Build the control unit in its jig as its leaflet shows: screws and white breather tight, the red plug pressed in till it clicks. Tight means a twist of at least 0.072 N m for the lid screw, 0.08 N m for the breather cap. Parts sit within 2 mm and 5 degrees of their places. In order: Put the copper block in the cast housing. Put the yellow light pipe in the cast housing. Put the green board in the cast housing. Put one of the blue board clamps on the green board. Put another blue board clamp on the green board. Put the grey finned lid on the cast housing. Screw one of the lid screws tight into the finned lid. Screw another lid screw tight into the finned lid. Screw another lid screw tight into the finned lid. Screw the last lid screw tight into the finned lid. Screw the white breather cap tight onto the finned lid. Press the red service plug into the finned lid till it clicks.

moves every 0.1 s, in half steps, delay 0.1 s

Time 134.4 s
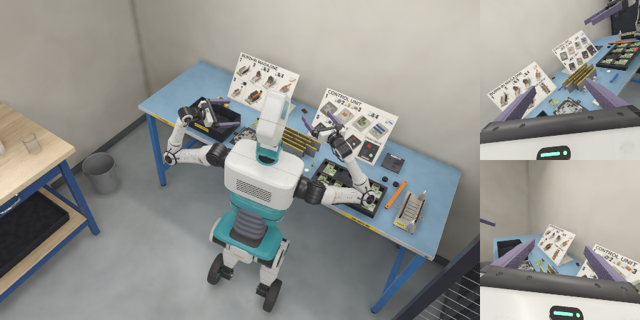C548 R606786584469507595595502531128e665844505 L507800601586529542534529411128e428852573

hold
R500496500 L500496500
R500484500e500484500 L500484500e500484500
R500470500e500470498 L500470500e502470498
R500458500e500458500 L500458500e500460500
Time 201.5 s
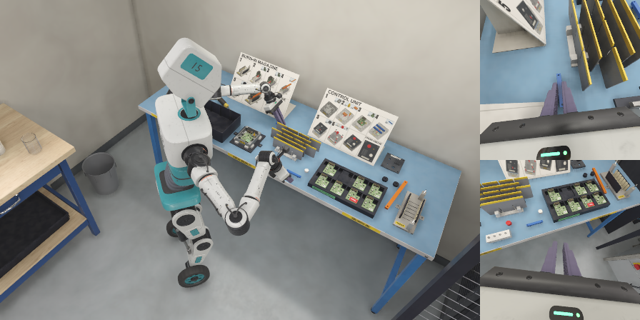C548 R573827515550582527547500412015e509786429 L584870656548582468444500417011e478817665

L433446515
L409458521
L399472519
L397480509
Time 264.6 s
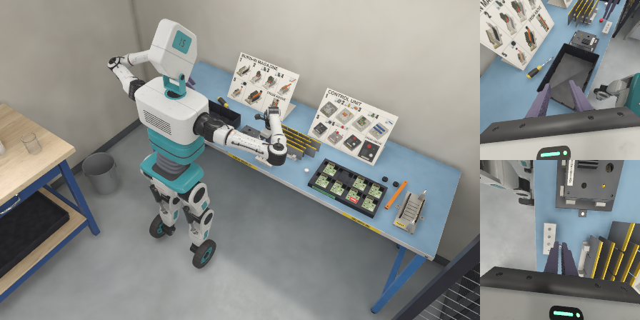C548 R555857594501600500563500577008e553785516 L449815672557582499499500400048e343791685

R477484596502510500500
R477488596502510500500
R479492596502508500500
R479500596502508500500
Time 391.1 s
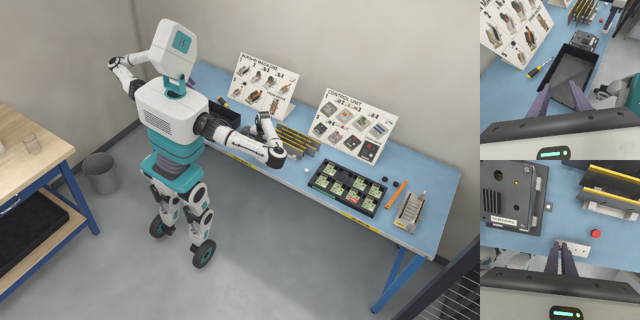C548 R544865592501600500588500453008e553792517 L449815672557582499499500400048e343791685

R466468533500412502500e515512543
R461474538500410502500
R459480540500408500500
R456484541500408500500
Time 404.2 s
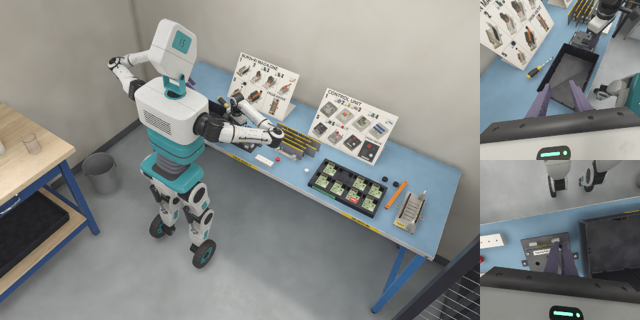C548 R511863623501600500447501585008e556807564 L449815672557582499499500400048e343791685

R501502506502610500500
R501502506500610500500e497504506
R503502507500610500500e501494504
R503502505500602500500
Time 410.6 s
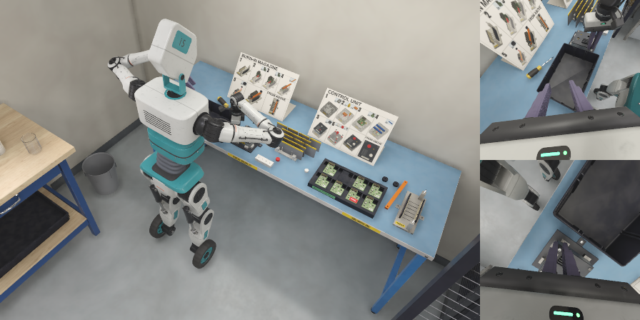C548 R511864624500600500491500600012e556805564 L449815672557582499499500400048e343791685

R503500494500390500500
R503500494500392500500
R505498495498392500500
R507498497498390500500
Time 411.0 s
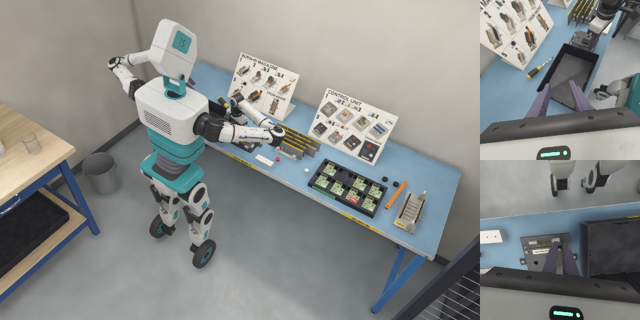C548 R511864622500600500426500568012e557803563 L449815672557582499499500400048e343791685

R508500499500390500500
R508500499500400500488
R504500499500438500500
R500500500500478500500
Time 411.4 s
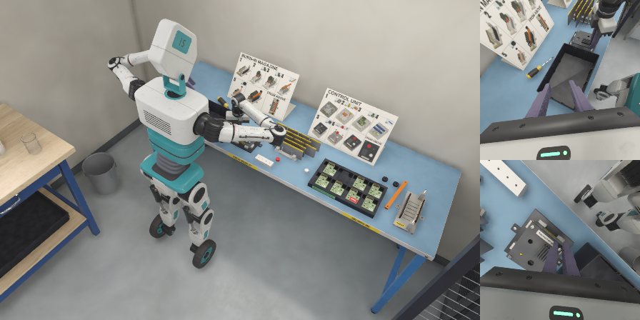C548 R513863622500600500400500493012e558801562 L449815672557582499499500400048e343791685

R500500500
hold
hold
R500500500500508500500
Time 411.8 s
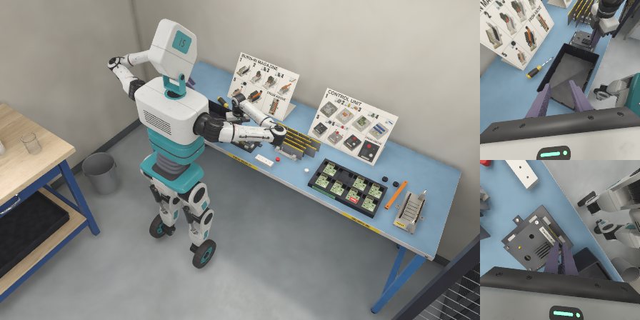C548 R513863622500600500401500483008e558800562 L449815672557582499499500400048e343791685

R498500500500546500500
R494500501500588500500
R493500503500606500500
R493500503500608500500
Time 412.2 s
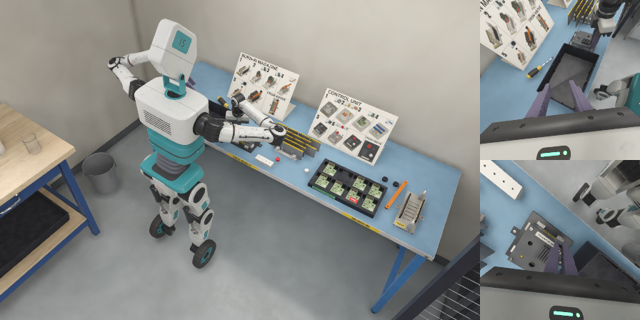C548 R512863622501600500402501518008e557802562 L449815672557582499499500400048e343791685

R495500505500610500500
R495500505502610500500
R497500508502608500500
R499500508500608500500
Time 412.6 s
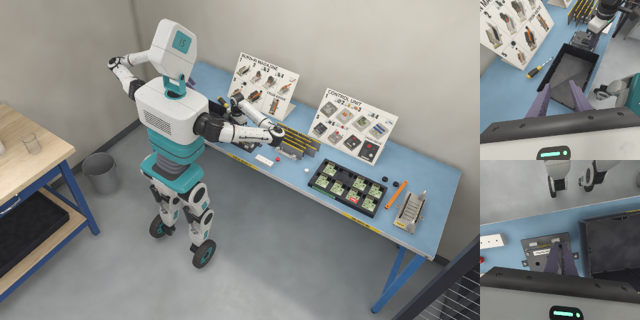C548 R511863623501600500448500585008e556805564 L449815672557582499499500400048e343791685

R499500508500610500500
R501500506502610500500e498506502
R503500507502608500500
R503500505500600500514
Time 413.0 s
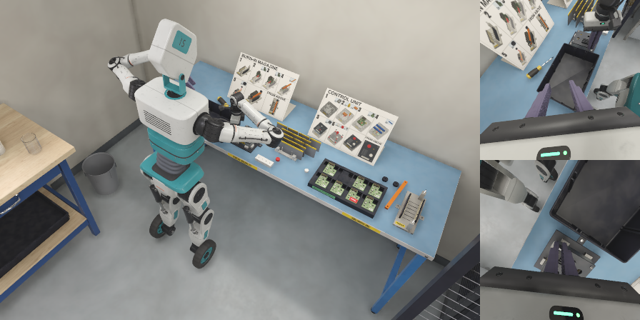C548 R511863624500600500528500596008e555807565 L449815672557582499499500400048e343791685

R504500503500564498504
hold
R500500500
R498502500500492500500
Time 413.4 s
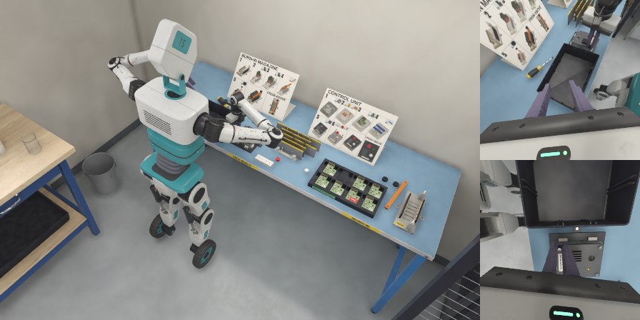C548 R511863625501600500570500571021e555809566 L449815672557582499499500400048e343791685

R498500498500454500500
R497500495500412500500
R497500493500394500500
R499500494500390502500
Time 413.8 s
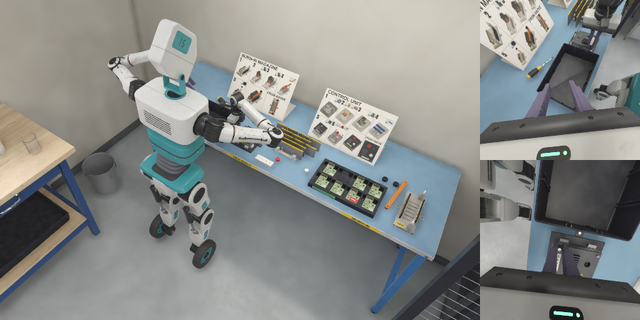C548 R511864625501600500542500591012e555807565 L449815672558582499499500400048e343791685

R501500494500390502500
R501500492498392500500
R501500492498392500500
R505498495500390500500
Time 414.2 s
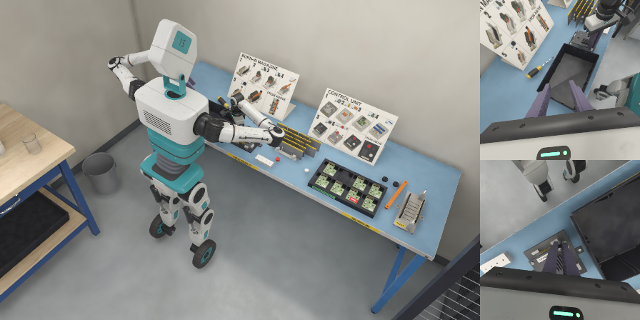C548 R511864623500600500460500592012e556805564 L449815672557582499499500400048e343791685

R507498495500390500500
R507500497500392500500
R506500499500392500500
R506500499498398500500
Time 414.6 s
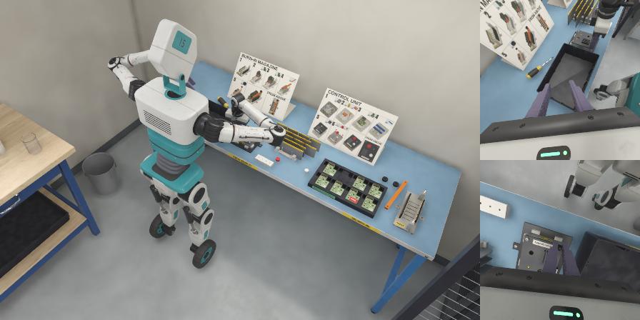C548 R512863622500600500405500532012e557802562 L449815672557582499499500400048e343791685

R504500499498436500500
hold
hold
hold
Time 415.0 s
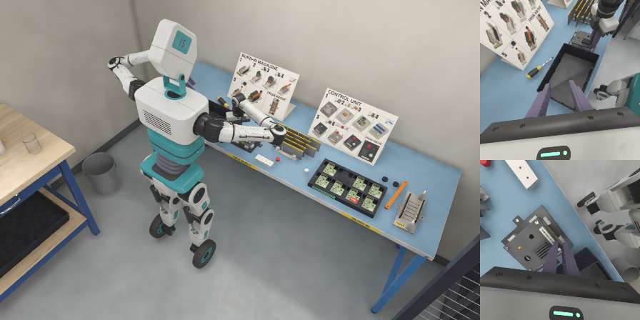C548 R513863622500600499401500483012e558800562 L449815672557582499499500400048e343791685

R500500500500500500488
hold
hold
hold
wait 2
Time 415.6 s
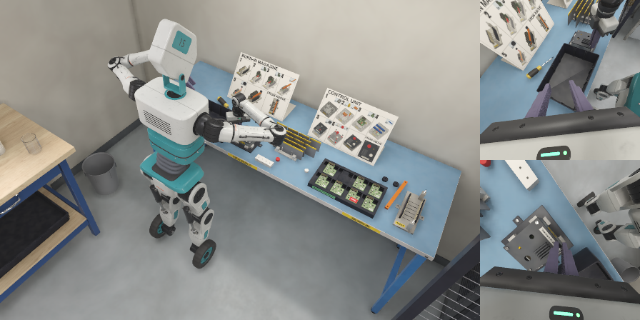C548 R513863622500600499401500484008e558800562 L449815672557582499499500400048e343791685

R498500502502524500500
R496500501502570500500
R494500501500600500500
R493500503500608500500
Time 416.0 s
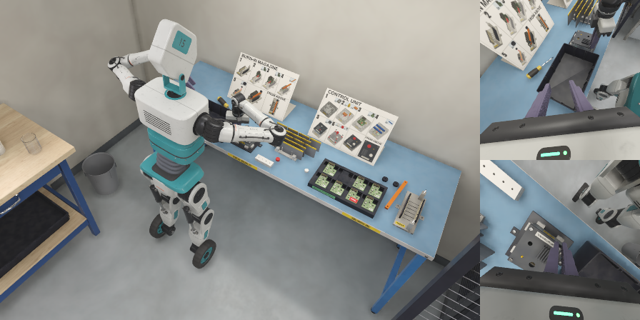C548 R512863622500600500402500518008e558801562 L449815672557582499499500400048e343791685

R495500505500608500500
R495500505500608500500
R497500506500610500500
R499500506500610498500
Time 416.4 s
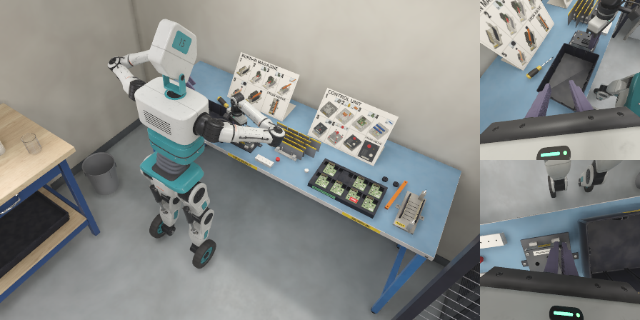C548 R511863623500600500447500585008e557804564 L449815672557582499499500400048e343791685

R499500508500608498500
R501500508502608500500
R503500507502610500500e498506500
R503500507502610500500
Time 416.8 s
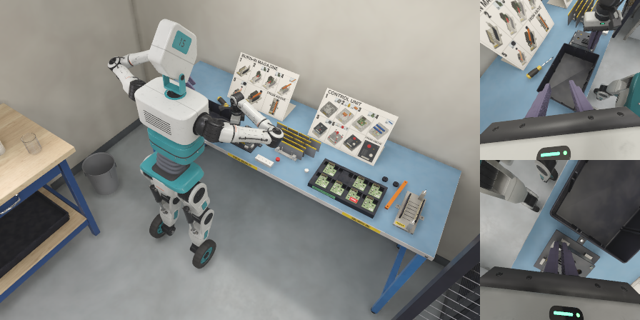C548 R511864624500600500528500596008e555807565 L449815672557582499499500400048e343791685

R503500505500584498514
R502500502500540498504
hold
hold
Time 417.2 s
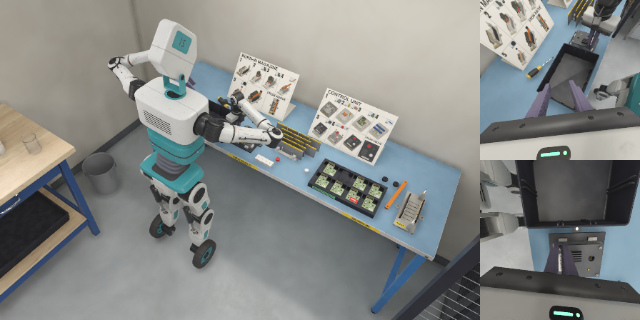C548 R511864625501600499570500571008e555809566 L449815672558582499499500400048e343791685

hold
hold
hold
hold
hold
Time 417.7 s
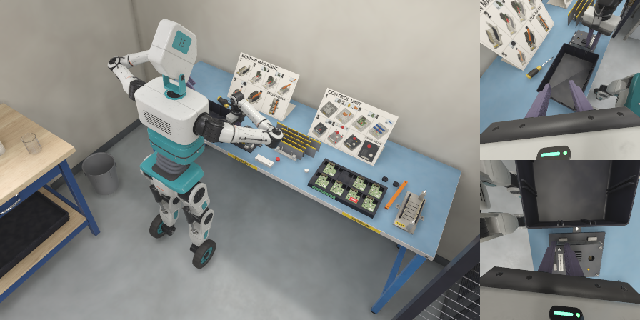C548 R511864625501600500570500571015e555809566 L449815672557582499499500400048e343791685

hold
R500500498500474500500
R499500496500430500500
R497500493500402500500
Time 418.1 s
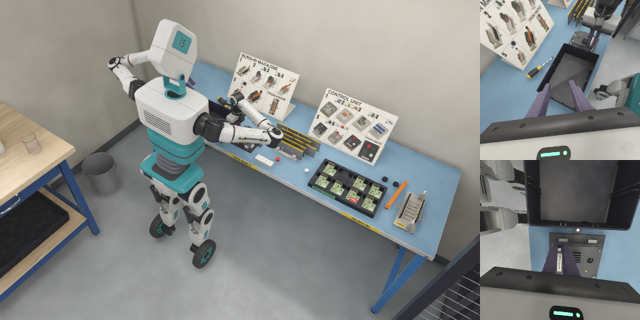C548 R511864625501600500558500581012e555808566 L449815672557582499499500400048e343791685

R497500493500392500500
R499500494498390502500
R501500494498392500500
R503500492500392500500
